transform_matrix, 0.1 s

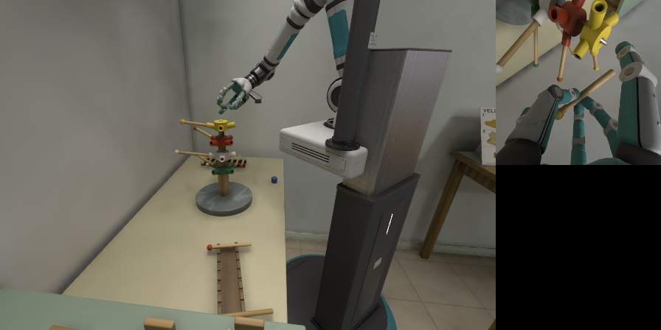R 481 255 402, 5 86 -51, 36 46 81, 6, tips 0 -10 146, 89 -29 145, 6 10 145, -6 10 146, -89 -29 145. Base. Camera -415 747 576, 75 -52 -41, -57 -82 0
matrix: -0.932 0.360 0.047 0.481 0.220 0.457 0.862 0.255 0.289 0.813 -0.505 0.402; gripper: 0.006; thumb: 0.000 -0.010 0.146; index: 0.089 -0.029 0.145; middle: 0.006 0.010 0.145; ring: -0.006 0.010 0.146; little: -0.089 -0.029 0.145
base: 0.000 0.000 0.000

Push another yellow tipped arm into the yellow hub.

matrix: -0.961 0.180 0.208 0.503 0.266 0.415 0.870 0.246 0.070 0.892 -0.447 0.383; gripper: 0.020; thumb: 0.000 0.019 0.122; index: 0.089 -0.029 0.146; middle: -0.008 -0.014 0.125; ring: 0.008 -0.017 0.123
base: 0.000 0.000 0.001
